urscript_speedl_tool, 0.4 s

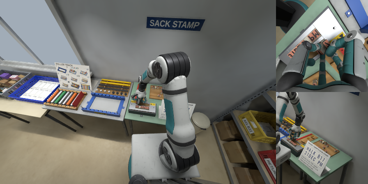R 11 754 482, -14 97 -19, 22 22 95, 23, tips 0 -17 146, 26 -9 109, 15 18 151, -9 16 149, -26 -8 108. Base. Camera 851, 0 78 62, 100 0 0

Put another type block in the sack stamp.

speedl(in_tool([0.000, -0.003, 0.005, -0.12, 0.01, -0.02]), a=5)
rq_move(226)
set_thumb([0.000, -0.052, 0.012])
set_index([0.000, 0.000, 0.000])
set_middle([-0.015, -0.014, -0.007])
set_ring([0.000, 0.000, 0.000])
set_little([0.000, 0.000, 0.000])
set_base([0.000, 0.000, 0.000])
